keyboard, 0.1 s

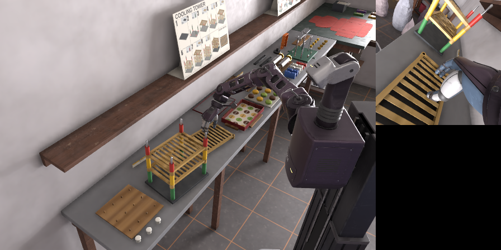R 120 1015 1283, 0 100 0, -73 0 -68, 47, tips 13 10 105, 20 69 106, 5 69 105, -9 34 56, -18 32 50. Base. Camera 1090, 0 61 79, 100 -1 0

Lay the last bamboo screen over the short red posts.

> d1 f11 x1
